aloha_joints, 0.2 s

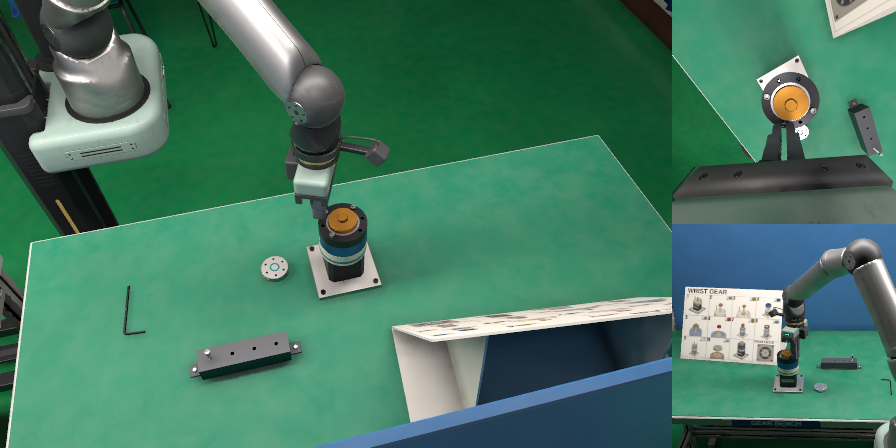R joints 53 33 3 97 -2 51 -26, 384 -413 146, 0 1 -100, -39 -92 -1, 7. Torso joints 522. Camera 291 -962 827, 13 60 -79, 97 -23 -2
[0.917, 0.574, 0.053, 1.692, -0.032, 0.883, -0.454, 0.06, 0.522]

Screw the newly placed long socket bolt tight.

[0.823, 0.571, -0.066, 1.698, 0.055, 0.879, -0.036, 0.00, 0.522]
